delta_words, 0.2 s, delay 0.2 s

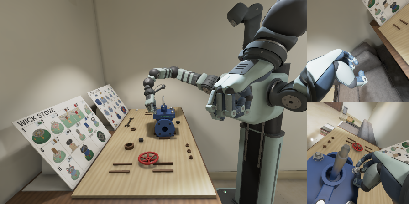R -3 277 836, 32 94 -12, -34 0 -94, 4, tips 6 29 89, 16 53 93, 6 38 53, -8 36 47. L 142 118 284, 1 100 1, 97 -1 26, 11, tips 14 -22 91, 14 -57 92, 5 -36 62, -8 -34 55. Base. Camera 417, -2 24 97, 100 6 0

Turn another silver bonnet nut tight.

R left 3 down 1 near 2 cw 6 close 4t515526480i507471471m500500500r500500500 L left 1 open 1t500501500i500500500m500500500r500500500 B500500500
